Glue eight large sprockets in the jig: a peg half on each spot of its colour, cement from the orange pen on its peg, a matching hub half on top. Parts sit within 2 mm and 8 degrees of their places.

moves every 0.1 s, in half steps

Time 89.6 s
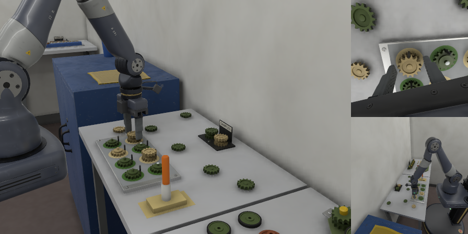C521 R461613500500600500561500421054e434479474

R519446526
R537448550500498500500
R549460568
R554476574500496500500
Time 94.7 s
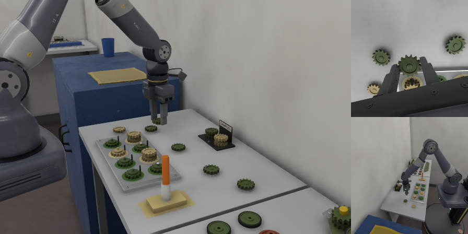C521 R479606507500600500563500423042e439481474

R456492406500502500500
R456496406500504500500
R458502412
R471518440
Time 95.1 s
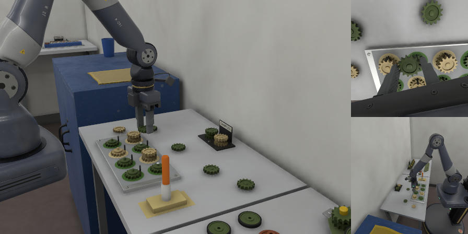C521 R470605488500600501562501421042e434474463

R484530467
R495522489
hold
hold
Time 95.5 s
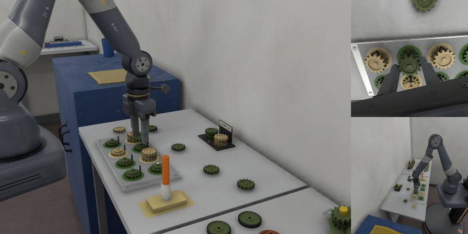C521 R468610484500600500562500421042e436476463

hold
hold
R500500500
R500502500
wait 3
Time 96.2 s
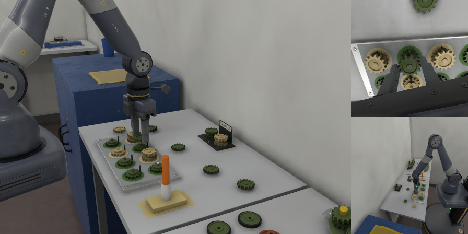C521 R468610484500600500562500421042e437476464

R499506498
R499512498
R499516498
R500514500
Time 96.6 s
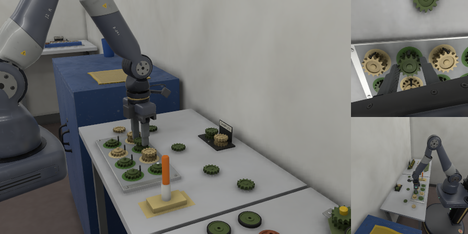C521 R468613484500600500562500421042e438477465

R500510500
R500506500
R499504498
R499502498500500500512
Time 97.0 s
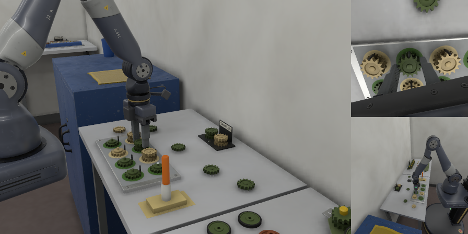C521 R468614484500600500562500421043e439478465

hold
hold
hold
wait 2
R499478498
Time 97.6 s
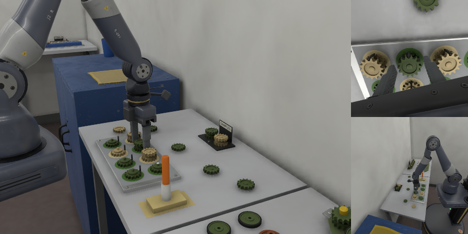C521 R468614484500600500562500421054e440478466

R502454499500502500500
R516430501500504500500
R532416504500506500500
R549418506500508500500
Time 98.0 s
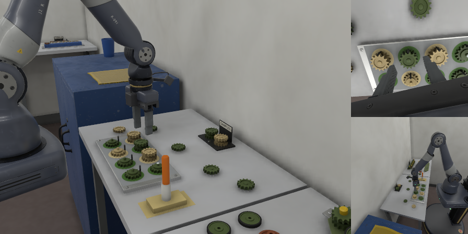C521 R471601484500600500560500420054e432472460

R566426509500510500500
R579452510500512500500
R584480510500512500500
R571528510498510501500
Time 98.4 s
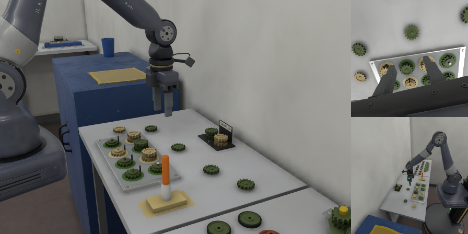C521 R485590486500600500554500416054e434473458

R555568507500510500500
R535592504499512498500
R518594501499512498500
R507578500502508499500
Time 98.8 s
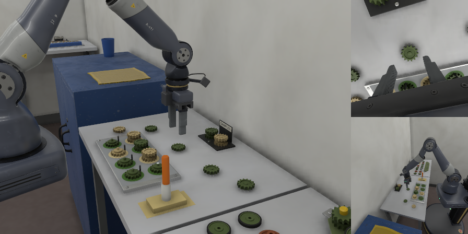C521 R496605488499600499546500411054e448484464

R502556499502504499500
R499528498
hold
R499500498
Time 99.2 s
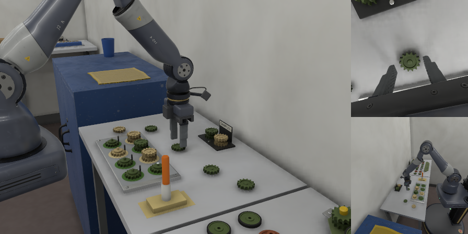C521 R496615488500600500544500410054e452488465

hold
R499502498
R499512498500502500500
R499524498
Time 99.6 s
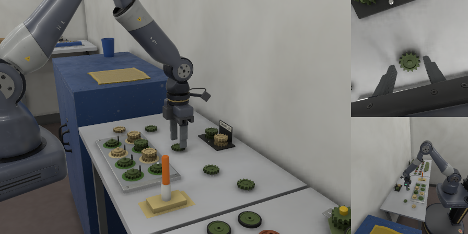C521 R496616488500600500544500410054e453489466

R499522498
R499512498500500500460
R497506500500500500460
R497504500500500500460
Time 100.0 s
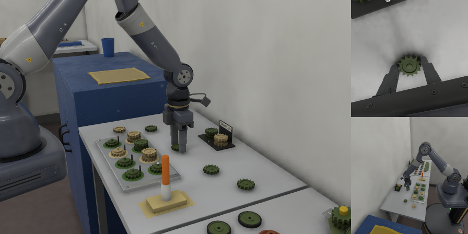C521 R496620488500600500543500410043e455491467

R499502498500500500490
R499502498500500500490
R499502498500500500490
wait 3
R493484488500498500500
R489466471500494500500
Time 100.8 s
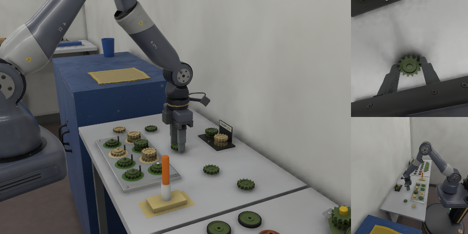C521 R496618486500600500544500410042e454490466

R480452445502490499500
R470450425500488500500
R465456412500486500500
R466466409500484500500
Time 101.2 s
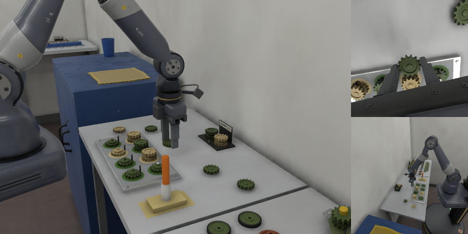C521 R490608470500600500553500415042e447480456

R463478405500484500500
R464492410498486501500
R473512433498490501500
R485524459498492501500
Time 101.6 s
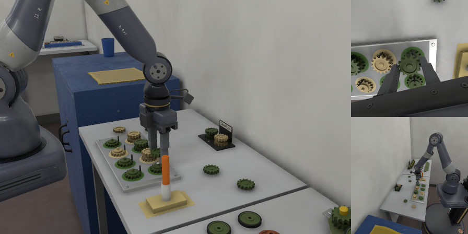C521 R483608453500600500560500420042e443475446

R494520482
hold
hold
hold
R500504500
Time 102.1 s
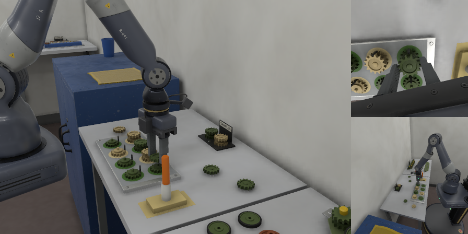C521 R483610452500600500561500421042e445477445

R500512500
R499516498
R497514500
R498512501
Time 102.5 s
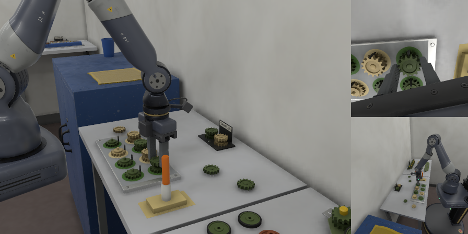C521 R483613452499600500561500421042e447478446

R500506500
R500504500
R499502498500500500512
hold
